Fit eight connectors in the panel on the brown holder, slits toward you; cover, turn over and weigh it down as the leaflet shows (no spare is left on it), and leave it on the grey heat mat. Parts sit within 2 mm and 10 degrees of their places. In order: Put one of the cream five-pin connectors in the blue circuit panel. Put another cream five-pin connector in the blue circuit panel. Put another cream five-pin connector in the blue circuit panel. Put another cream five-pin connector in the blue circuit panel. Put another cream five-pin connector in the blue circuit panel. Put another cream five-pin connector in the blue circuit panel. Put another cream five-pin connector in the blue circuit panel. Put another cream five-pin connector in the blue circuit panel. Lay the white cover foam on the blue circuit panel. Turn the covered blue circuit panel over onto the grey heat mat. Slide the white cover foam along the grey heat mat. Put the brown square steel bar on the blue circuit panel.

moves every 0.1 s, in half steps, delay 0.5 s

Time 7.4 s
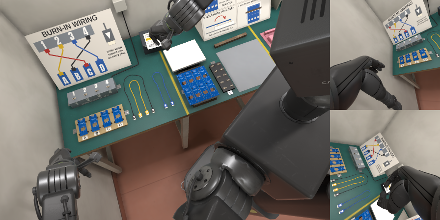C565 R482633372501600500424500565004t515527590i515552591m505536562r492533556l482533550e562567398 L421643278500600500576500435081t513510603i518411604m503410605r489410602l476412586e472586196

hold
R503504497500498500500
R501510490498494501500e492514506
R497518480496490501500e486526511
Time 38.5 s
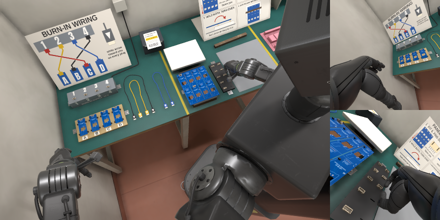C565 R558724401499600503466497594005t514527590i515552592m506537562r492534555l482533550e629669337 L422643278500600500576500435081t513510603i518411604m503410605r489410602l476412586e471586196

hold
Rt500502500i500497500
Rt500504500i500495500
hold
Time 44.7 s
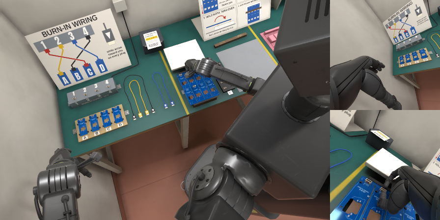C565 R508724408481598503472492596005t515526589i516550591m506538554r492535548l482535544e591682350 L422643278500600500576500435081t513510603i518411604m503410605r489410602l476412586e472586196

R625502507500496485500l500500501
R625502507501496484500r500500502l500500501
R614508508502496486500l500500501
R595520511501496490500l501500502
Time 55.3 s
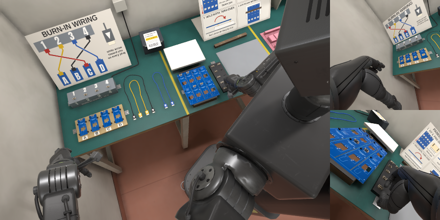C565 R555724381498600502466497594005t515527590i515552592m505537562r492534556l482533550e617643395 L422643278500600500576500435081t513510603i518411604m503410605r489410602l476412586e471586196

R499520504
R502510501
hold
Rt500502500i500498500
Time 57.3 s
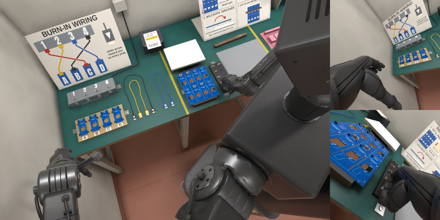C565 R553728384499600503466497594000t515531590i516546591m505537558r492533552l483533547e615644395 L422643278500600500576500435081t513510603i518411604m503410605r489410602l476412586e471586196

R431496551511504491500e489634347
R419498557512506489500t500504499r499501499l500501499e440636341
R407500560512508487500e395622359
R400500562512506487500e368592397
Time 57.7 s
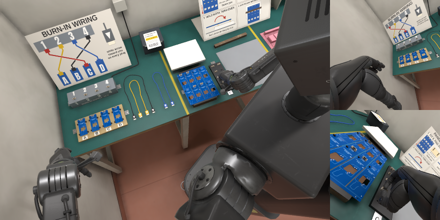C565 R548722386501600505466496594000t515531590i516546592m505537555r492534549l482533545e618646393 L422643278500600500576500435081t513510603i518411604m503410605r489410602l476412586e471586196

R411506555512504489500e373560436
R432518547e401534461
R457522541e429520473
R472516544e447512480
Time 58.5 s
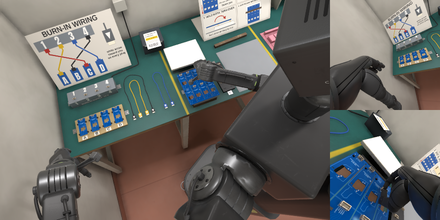C565 R521723405514598514469491595000t514531590i516546591m505538554r491535548l482535544e597680356 L421643278500600500576500435081t513510603i518411604m503410605r489410602l476412586e471586196

hold
R500500500
R499502502
R497504503
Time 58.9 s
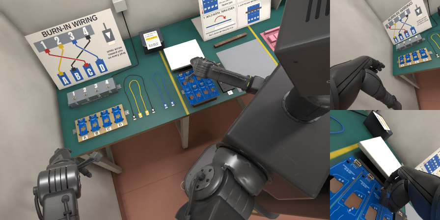C565 R518725411515598514470491595000t514531590i516546591m505538554r491535548l482535544e589682353 L422643278500600500576500435081t513510603i518411604m503410605r489410602l476412586e472586196

R497504503
R499504504
R501502504
hold
R501500502t502504498
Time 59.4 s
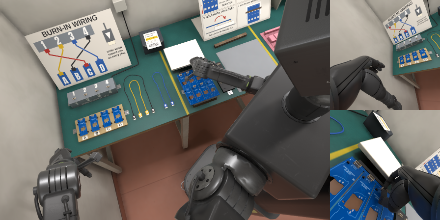C565 R517725411514598514469490595000t514531590i516546591m505538554r491535548l482535544e589682353 L422643278500600500576500435081t513510603i518411604m503410605r489410602l476412586e472586196

R499500502
R500500500
R499500498
hold
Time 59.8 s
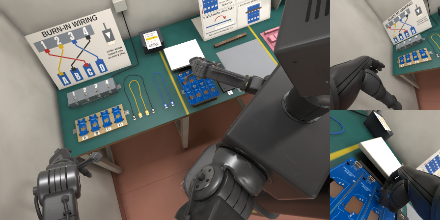C565 R517725412514598514469490595000t514531590i516546591m505538554r491535548l482535544e588682354 L422643278500600500576500435081t513510603i518411604m503410605r489410602l476412586e472586196

R501500498
R502502499
hold
R502502501
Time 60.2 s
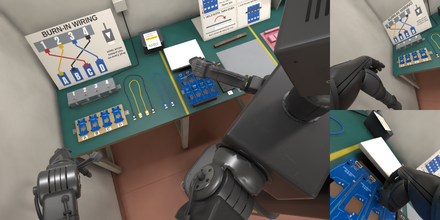C565 R516726412514598514469490595000t515531590i516546591m505538554r491535548l482535544e588682354 L422643278500600500576500435081t513510603i518411604m503410605r489410602l476412586e472586196

hold
R502500501
hold
hold
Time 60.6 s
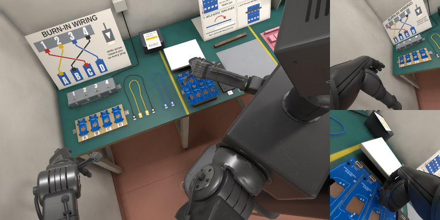C565 R516726411514598514469490595000t515531590i516546591m505538554r491535548l482535544e588682354 L422643278500600500576500435081t513510603i518411604m503410605r489410602l476412586e472586196

Rt500502499i500498499
Rt499500500i500499500
Rt500499500i500501500
Rt500498500i500502500
Rt501498500i500503500
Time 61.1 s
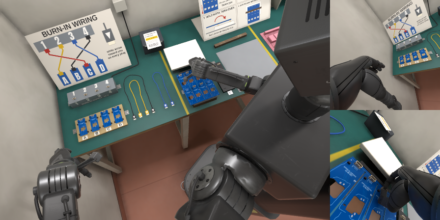C565 R516726411514598514469490595000t515531590i516546591m505538554r491535548l482535544e588682353 L422643278500600500576500435081t513510603i518411604m503410605r489410602l476412586e472586196

Rt501497500i500503500
Rt500497500
hold
Rt500498500
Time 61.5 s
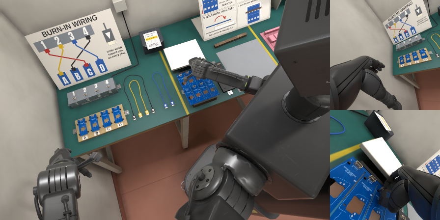C565 R516726411514598514469490595000t514530590i516546592m505538554r491535548l482535544e588682353 L422643278500600500576500435081t513510603i518411604m503410605r489410602l476412586e472586196

Rt500499500
R502494499
R504482495
R517470484499500502500t500501500i500502500m500499502r500500502l500500501e514504481
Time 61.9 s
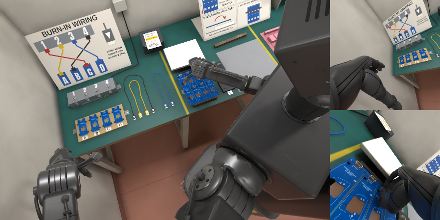C565 R516726411514598514469490595004t515527590i516549591m505538554r491535548l482535544e588682353 L422643278500600500576500435081t513510603i518411604m503410605r489410602l476412586e472586196

R538466469496498505500i499502500m500500505r500499504l500499503e533506458
R563474456494498507500m500499506r500499503e562504445
R585486446493496510500m500500505
R597496441492496512500m500500504r500500502l500500501
R603500439490496512500m500500502l500500501
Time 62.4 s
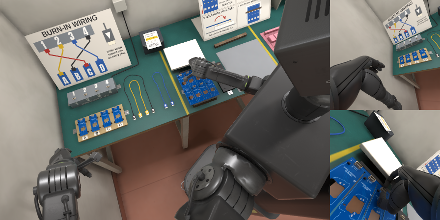C565 R516725411514598514469490595005t515526590i516550591m505538554r491535548l482535544e588682353 L422643278500600500576500435081t513510603i518411604m503410605r489410602l476412586e472586196

R602502438490496514500t500500501l500500501
R602504438490496514500m500500501r500500502l501500501
R594510450490498512500l501500501e604446460
R580522469494498507500l500500501e580452476
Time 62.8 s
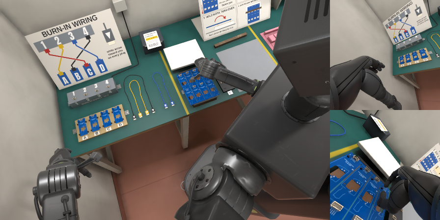C565 R524720404510599512468492595005t515527590i515552592m505537560r491534552l482534547e597682345 L421643278500600500576500435081t513510603i518411604m503410605r489410602l476412586e472586196

R555526489r500500501l500500501
R532520499l500500501
hold
hold
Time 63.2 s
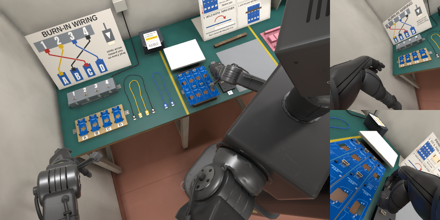C565 R541721393502600507467494594005t515527591i515552592m505537562r491534554l482533548e617676336 L422643278500600500576500435081t513510603i518411604m503410605r489410602l476412586e471586196

hold
hold
R494510513498500499500
R489522522
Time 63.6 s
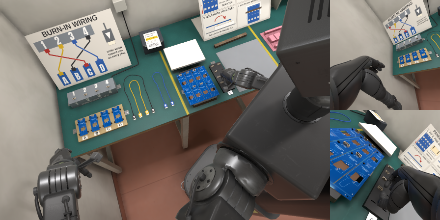C565 R552724389498600504466496594005t515527591i515552592m505537562r491534555l482533549e628670332 L422643278500600500576500435081t513510603i518411604m503410605r489410602l476412586e471586196

R489530522
R494530513
R498520506
hold
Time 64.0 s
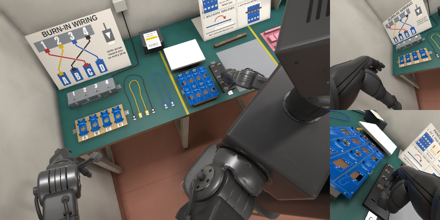C565 R552724389499600504466496594005t515527591i515552592m505537562r491534555l482533549e628670332 L422643278500600500576500435081t513510603i518411604m503410605r489410602l476412586e471586196

hold
R502502499t499502500i500497500l501499501
Rt500504500i501495500
hold
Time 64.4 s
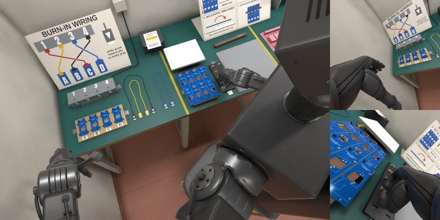C565 R551729393499600503466497594005t515527591i515552592m505537562r491534555l482533549e625672334 L422643278500600500576500435081t513510603i518411604m503410605r489410602l476412586e471586196

Rt500503500i501495500
Rt500503500i500495500
Rt500499499i500499499
R502502501t500502498i500498498m500500498r500500499l500501498
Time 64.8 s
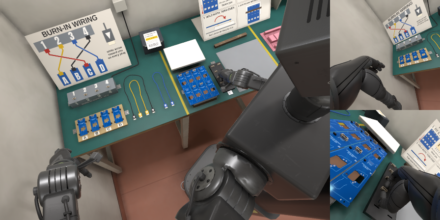C565 R551730393499600503466496594003t515528590i515550592m505537562r491534555l482533550e625672334 L422643278500600500576500435081t513510603i518411604m503410605r489410602l476412586e471586196

Ri501497498m500500497r500500497l500500498
R502500501t500504499
R502490501m500500497l501500498
R499478502i500496499r500500498
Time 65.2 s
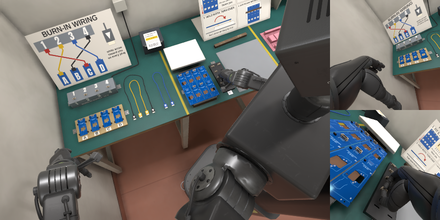C565 R550730393499600503466496594000t515531591i516546592m505537562r491534555l482533550e625672334 L422643278500600500576500435081t513510603i518411604m503410605r489410602l476412586e471586196

R489458509501500498500m500500497r500500498l501500498
R473448519504502495500r500500498l500500498
R445456538507504490500t501504498m500500497r500500498l500500498
R420476554512504487500
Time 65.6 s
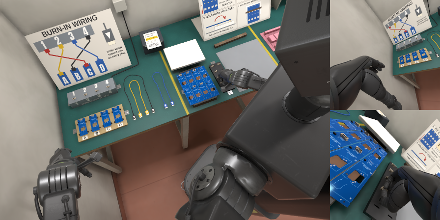C565 R551730393499600503466497594000t515531590i516546591m505537560r491534553l482533548e625672334 L422643278500600500576500435081t513510603i518411604m503410605r489410602l476412586e471586196

R404490564515504484500e386546556
R406496566515504484500e379540544
R425508555510504486500m500501499r500501499l500501499e394528521
R451518546507502492500e420518510
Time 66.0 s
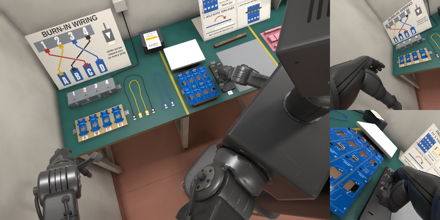C565 R548723395501600504466496594000t514531590i516546592m505537556r492534551l482533546e624672336 L422643278500600500576500435081t513510603i518411604m503410605r489410602l476412586e471586196

R472520540
R482512541
R491506531
R497502518
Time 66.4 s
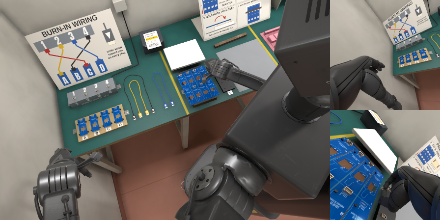C565 R533721406511599512468492595000t515531590i516546592m506537555r492534550l482533545e606680344 L421643278500600500576500435081t513510603i518411604m503410605r489410602l476412586e471586196

hold
hold
hold
R502502501
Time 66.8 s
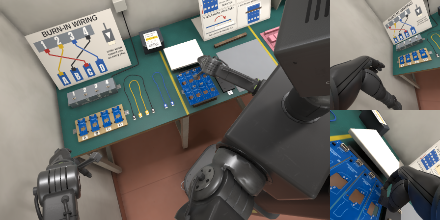C565 R527724413514598514469491595000t515531590i516546592m506538554r492535549l482534544e595682347 L422643278500600500576500435081t513510603i518411604m503410605r489410602l476412586e472586196

R499506502
Ri501495497r500501499l500501500
R499504502
R501502502
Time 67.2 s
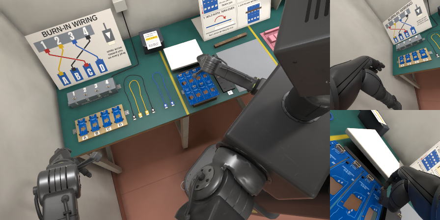C565 R526724414514598514469491595000t515531590i516546592m506538554r492535549l482534544e594682348 L422643278500600500576500435081t513510603i518411604m503410605r489410602l476412586e472586196

hold
R501500502
R499500502
hold
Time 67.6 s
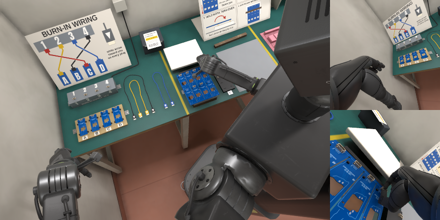C565 R526725415514598514469491595000t515531590i516546592m506538554r492535548l482535544e593682348 L422643278500600500576500435081t513510603i518411604m503410605r489410602l476412586e472586196

R499500498
hold
R501500496
R501502498
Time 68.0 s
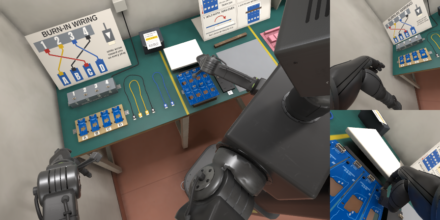C565 R526725415514598514469491595000t514531590i516546592m506538554r492536548l482535544e593682349 L422643278500600500576500435081t513510603i518411604m503410605r489410602l476412586e472586196

hold
R502502501
hold
hold
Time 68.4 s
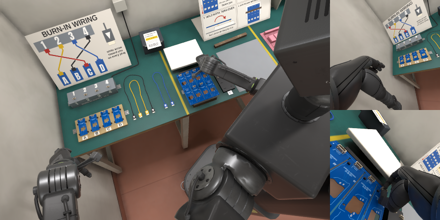C565 R525725415514598514469491594000t515531590i516546592m506538554r492536548l482535544e593682349 L422643278500600500576500435081t513510603i518411604m503410605r489410602l476412586e472586196

hold
Rt501503499i501497498
Rt500501500i500499500
Rt500499500i500501500
R502500501t500498500
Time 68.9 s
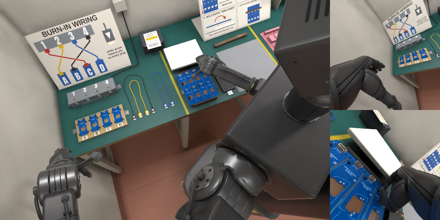C565 R525726415514598514469491594000t515531590i516546592m506538554r492536548l482535544e593683348 L422643278500600500576500435081t513510603i518411604m503410605r489410602l476412586e472586196

Rt500498500i500502500
Rt500497500i499503500
Rt500497500i499504500
Rt500499500
Ri500502500
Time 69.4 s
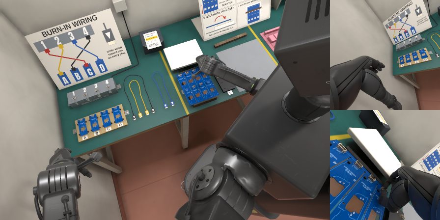C565 R525726415514598514469491594000t514530590i516547592m506538554r492536548l482535544e593682348 L422643278500600500576500435081t513510603i518411604m503410605r489410602l476412586e472586196

hold
R502496499
R506482495
R512468487499500502500i500501500m500499502r500500501l500500501
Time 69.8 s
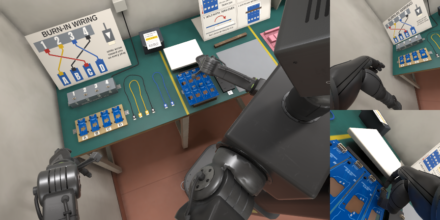C565 R525726415514598514469491594004t514527590i515550592m506538554r492536548l482535544e593682348 L422643278500600500576500435081t513510603i518411604m503410605r489410602l476412586e472586196

R539466468496498507500m500499504l500498502
R568474445490496512500m500499506r500499505l500499502
R596488428487496517500m500500505l501498503e618474445
R608498423484496520500m500500504r500500503
R601516440487496517500r500500502l501499502
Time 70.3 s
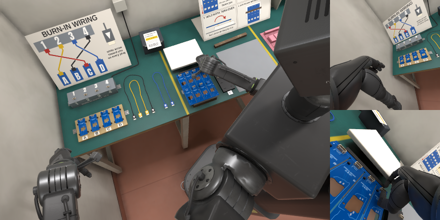C565 R525724414513598514469491594005t514527590i515551592m506538554r492536548l482535544e593683348 L422643278500600500576500435081t513510603i518411604m503410605r489410602l476412586e472586196

R583526464490496512500r500500502
R554526487m500500501l500500501
Rl500500501
R508504500r500499501l500500501
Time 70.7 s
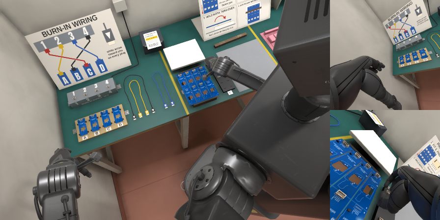C565 R536720405506599509467493594005t514527590i515552592m506537560r492534553l482533547e605681342 L422643278500600500576500435081t513510603i518411604m503410605r489410602l476412586e472586196

hold
hold
R495512509498500501500
R488522519
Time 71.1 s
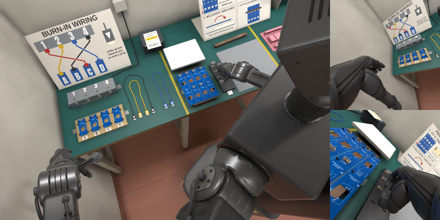C565 R549724398499600504466496594004t514527590i515552592m506536562r492535555l482532549e621674335 L422643278500600500576500435081t513510603i518411604m503410605r489410602l476412586e471586196

R488532519
R494530513t500502500i500497500
R499522504t500504500i500495500
Rt500504500i500495500
Rt500503500i501495500
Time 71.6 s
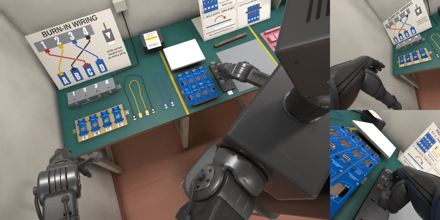C565 R549725398499600504466496594004t514527590i515552592m506536562r492534555l482532549e622674335 L422643278500600500576500435081t513510603i518411604m503410605r489410602l476412586e471586196

Rt500503500i500497500
Rt500499499i500499499
Rt501502498i501497498m500500498r500500498l500501499
Rm500500497l501500498
